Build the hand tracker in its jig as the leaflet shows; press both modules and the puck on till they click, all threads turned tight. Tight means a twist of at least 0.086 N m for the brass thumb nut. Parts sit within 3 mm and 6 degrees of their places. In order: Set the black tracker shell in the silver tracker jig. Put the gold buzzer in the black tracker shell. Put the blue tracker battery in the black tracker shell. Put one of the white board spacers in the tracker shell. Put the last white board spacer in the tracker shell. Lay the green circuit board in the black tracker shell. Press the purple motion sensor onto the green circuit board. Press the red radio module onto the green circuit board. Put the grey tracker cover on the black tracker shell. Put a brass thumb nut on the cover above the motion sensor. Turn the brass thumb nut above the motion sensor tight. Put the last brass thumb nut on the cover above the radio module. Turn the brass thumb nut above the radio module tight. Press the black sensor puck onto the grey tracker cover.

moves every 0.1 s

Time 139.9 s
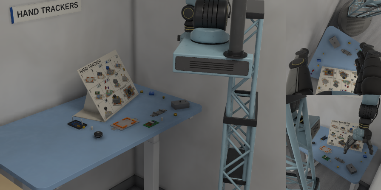C522 R561669787500600500475500403152t500408676i530590678m500590678r470590678e585489764

hold
Ri500503499r500503499
Ri500513494r500513494
Ri500520490r500520490
Ri500528482r500528482
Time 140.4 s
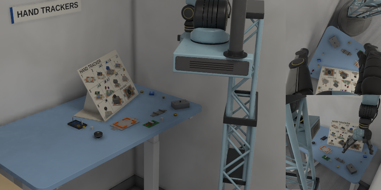C522 R561669787500600500475500403152t500408676i530605672m500590678r470605672e585489764

Ri500522485r500522485
Ri500515489r500515489
Ri500508494r500508494
hold
hold
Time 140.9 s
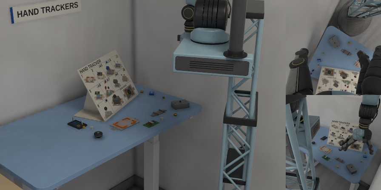C522 R561669787500600500475500403152t500407676i530625657m500590678r470625657e585489764

R499500500
R498500500 B499500498
R497500500 B498500496
R496500500500499500500 B498500493
R495500500 B497500492
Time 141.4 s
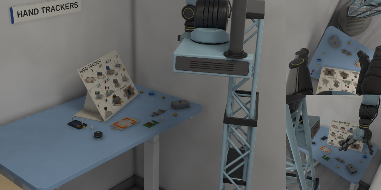C522 R561669787500600500474500403152t500407676i530625657m500590678r470625657e586489764

R492500500500499500500 B496500490
R490499500500498500500 B496500488
R489499500500498500500 B495500486
R487500500500498500500 B494500484
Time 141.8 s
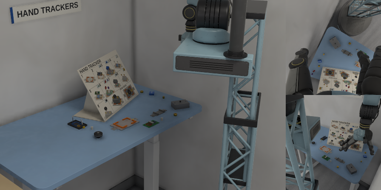C522 R563669787501600500473500404152t500407676i530625657m500590678r470625657e588489764

R485500499500498500500 B494500483
R483500499500497500500 B493500482
R480500500500496500500 B492500480
R480500499500496500500 B492500479
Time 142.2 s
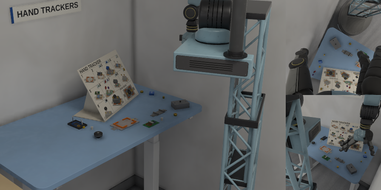C522 R564669788501600500472500404152t500407676i530625657m500590678r470625657e590489765

R479500499500496500500 B492500478
R477500499500496500500 B492500477
R476500499500496500500 B491500476
R476500499500496501500 B491500476
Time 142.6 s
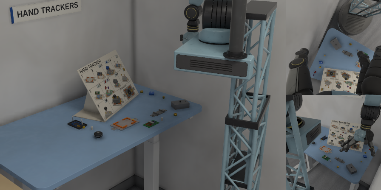C522 R565669788501600500471501404152t500407676i530625657m500590678r470625657e593490765

R475500499500496501500 B491500476
R474500499500495500500 B491500475
R473500499500495500500 B491500475
R474500499500495500500 B491500475
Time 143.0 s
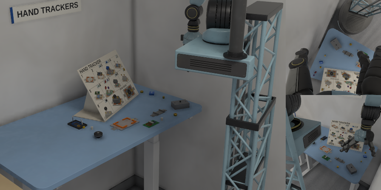C522 R565669788501600500471500404152t500407676i530625657m500590678r470625657e596490765

R474500499500495500500 B491500476
R474500499500495500500 B491500476
R474500498500495500500 B491500477
R475500498500496500500 B491500478
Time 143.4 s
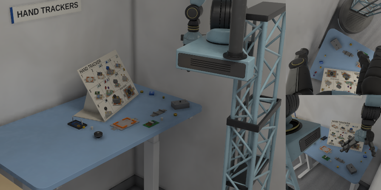C522 R565669788501600500471500404152t500407676i530625657m500590678r470625657e599491765

R476499498500496501500e491503504 B492500479
R477499498500495501500e492503504 B493500480
R478500499500495500500e490503504 B493500481
R479500499500496500500 B493500482
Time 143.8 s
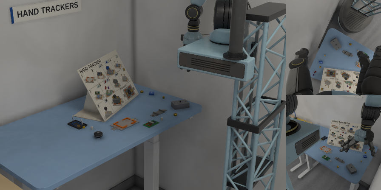C522 R565669788501600500472500404152t500407676i530625657m500590678r470625657e602492765

R481500498500497500500 B494500484
R483500498500497500500 B495500486
R483500499500497500500 B495500488
R484500498500497500500 B496500489
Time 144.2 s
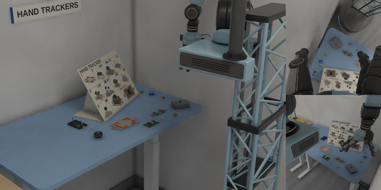C522 R564669788501600500472500404152t500407676i530625657m500590678r470625657e604493765

R487500497500497500500 B497500491
R489500498 B497500493
R491500499500498501500 B498500496
R494500498 B499500498
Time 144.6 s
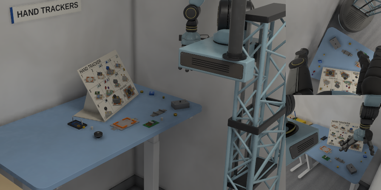C522 R563669787500600500473500404152t500407676i530625657m500590678r470625657e604493765

R496500498500499500500
R496500499
R497500499500499500500
hold
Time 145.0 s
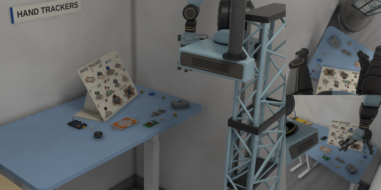C522 R561669787500600500474500403152t500407676i530625657m500590678r470625657e603494765

hold
hold
R500501500
R500506500e500506500
